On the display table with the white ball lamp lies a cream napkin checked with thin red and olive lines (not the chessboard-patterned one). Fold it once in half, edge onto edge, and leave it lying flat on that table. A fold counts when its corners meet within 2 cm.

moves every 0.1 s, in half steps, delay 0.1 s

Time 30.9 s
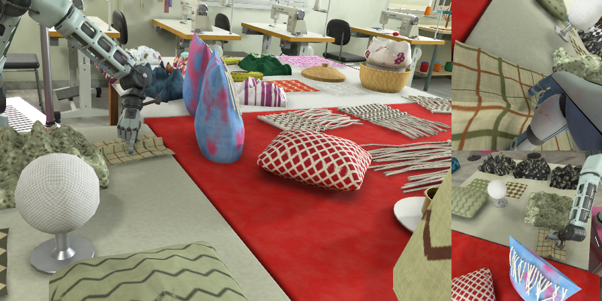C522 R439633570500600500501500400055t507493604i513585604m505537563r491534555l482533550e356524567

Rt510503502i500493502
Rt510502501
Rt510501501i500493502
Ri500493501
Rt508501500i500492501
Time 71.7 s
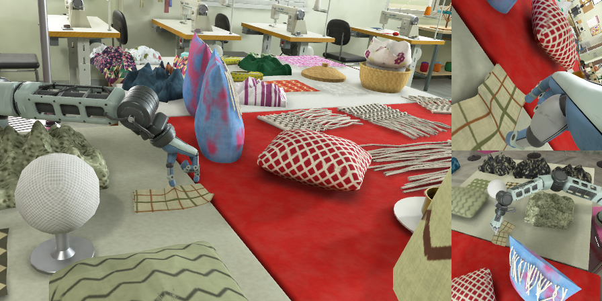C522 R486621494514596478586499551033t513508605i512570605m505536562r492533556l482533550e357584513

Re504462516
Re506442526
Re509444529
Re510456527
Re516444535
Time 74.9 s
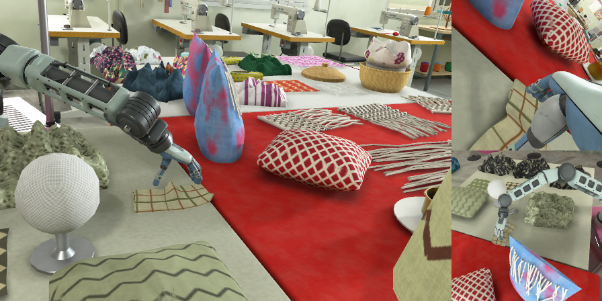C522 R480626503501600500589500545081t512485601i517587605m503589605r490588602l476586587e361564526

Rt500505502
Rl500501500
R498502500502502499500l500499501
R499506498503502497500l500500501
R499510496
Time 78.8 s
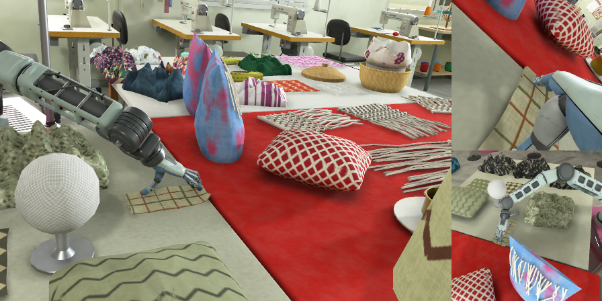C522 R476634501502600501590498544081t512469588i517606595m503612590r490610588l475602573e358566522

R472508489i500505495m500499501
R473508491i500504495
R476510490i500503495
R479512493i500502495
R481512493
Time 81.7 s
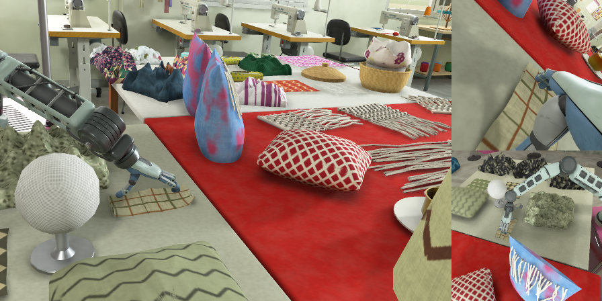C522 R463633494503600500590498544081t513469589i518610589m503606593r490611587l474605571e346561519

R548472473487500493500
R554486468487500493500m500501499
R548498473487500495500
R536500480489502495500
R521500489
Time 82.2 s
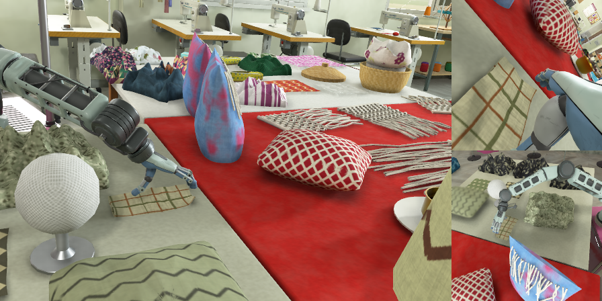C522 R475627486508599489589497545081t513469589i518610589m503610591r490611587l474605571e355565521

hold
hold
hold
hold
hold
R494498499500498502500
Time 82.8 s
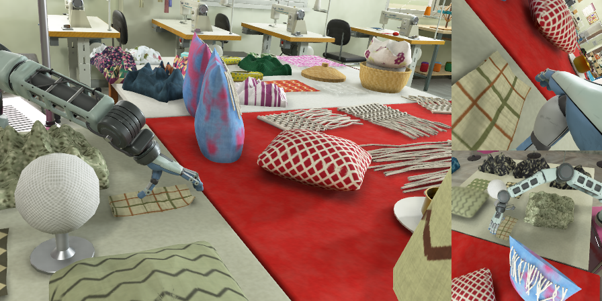C522 R478628485510599486590497544081t513469589i518610589m503610591r490611587l474605571e358567522

R490498498501498504500
R489498495501500504500
R491498496501500504500
R489500495
R490502498500500502500
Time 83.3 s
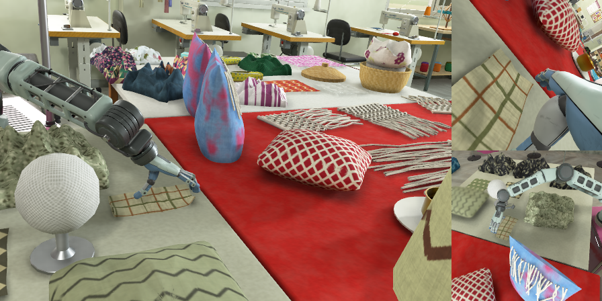C522 R476628484506599487589500545081t513469589i518610589m503610591r490611587l474605571e358567522

R492504498
R494506499
R493506496
R494506499
R500508502
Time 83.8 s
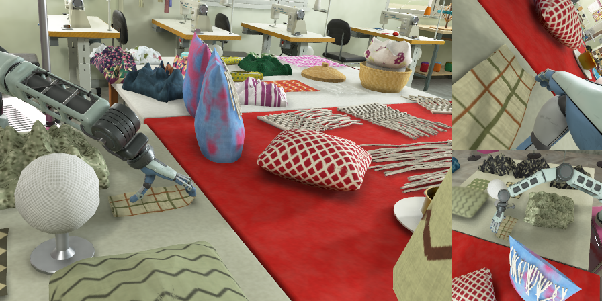C522 R474630482506599487589501545081t513469589i518610589m503610591r490611587l474605571e357567521

R503508503
R503508503
R503508503
R505508503
R505508503
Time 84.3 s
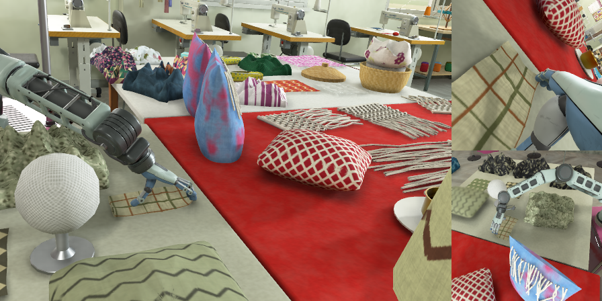C522 R475633483506599487589501545081t513469589i518610589m503610591r490611587l474605571e357569520

R503508503
R501506502
R501508502
R501508502
R500508502
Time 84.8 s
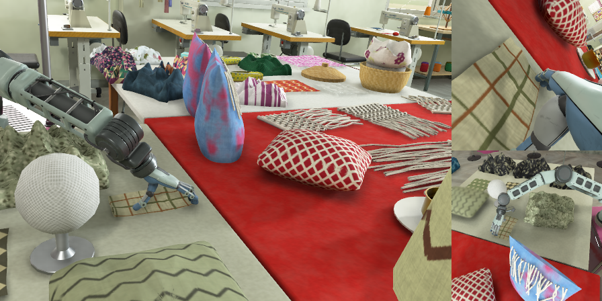C522 R476636483506599487589501545081t513469589i518610589m503610591r490611587l474605571e358570520

R500510502
R500496502
Ri501499502
Ri501499502
hold
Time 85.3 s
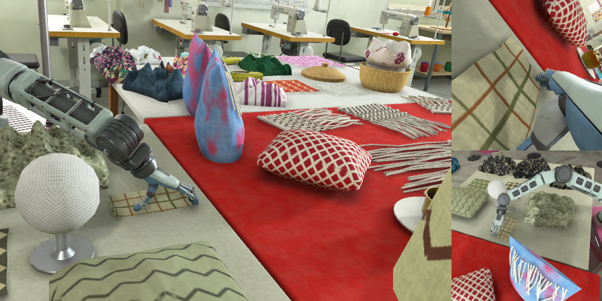C522 R476636483506599487589500545081t513469589i518611589m503611591r490611587l474605571e358570520

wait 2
R500500500i500498501
R500504500
R500506500
hold
R498506500i500497502
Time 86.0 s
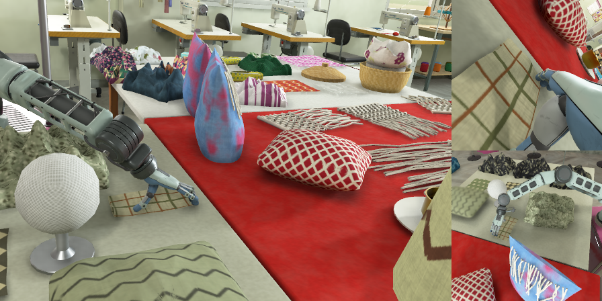C522 R476636483507599487589500545081t513469589i518611589m503611591r490611587l474605571e358571520

R498508500500500500500
hold
Rt500500501i500496503
R500508502
hold
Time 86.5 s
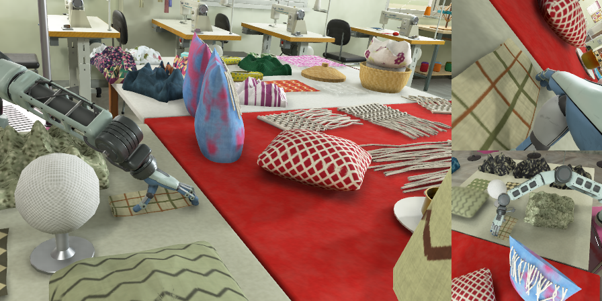C522 R476636483507599487589500545081t513468588i518611588m503611591r490611587l474605571e358571520

Ri500495503
R500496502i500495504
R500492500
R498488500
R498478500
R498462501i499500500
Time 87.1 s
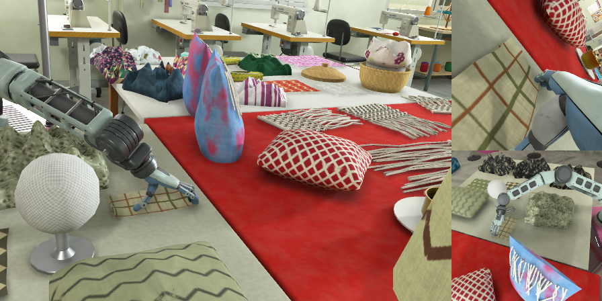C522 R476635483507599487589500545081t513469589i518608592m503611591r490611587l474605571e358571520

R495440505i500503498
R490424508
R484416513
R479416517i500501499
R472424522
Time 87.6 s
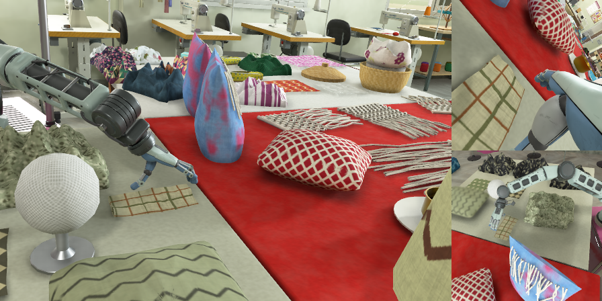C522 R474620484507599487589500545081t513469589i518609590m503611591r490611587l474605571e356563523

R469432525
R472450522
R480468515
R487482509
hold
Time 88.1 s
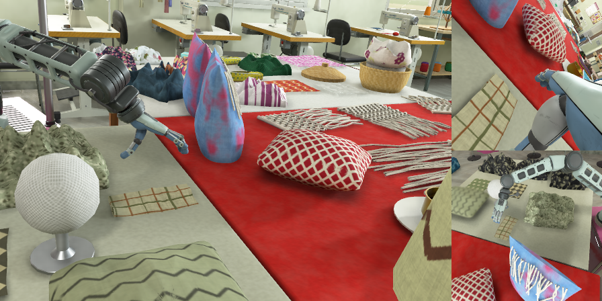C522 R467605489507599487589500545081t513469589i518610590m503611591r490611587l474605571e348551527

hold
hold
hold
hold
hold
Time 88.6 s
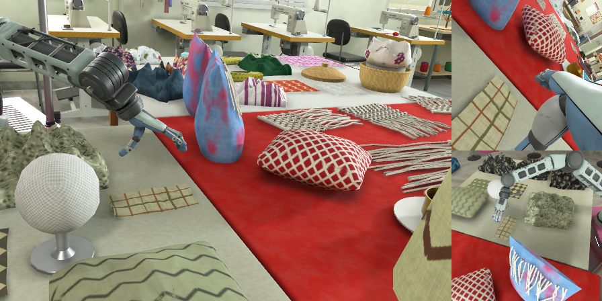C522 R466604489507599487589500545081t513469589i518610590m503611591r490611587l474605571e347550527

hold
hold
hold
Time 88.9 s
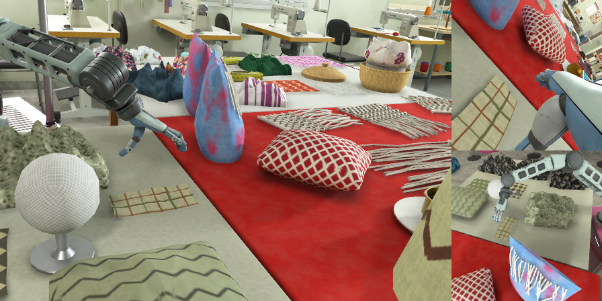C522 R466604489507599487589500545081t513469589i518610590m503611591r490611587l474605571e347550527

hold
hold
hold
hold
hold
hold
hold
hold
hold
hold
R500498502
done
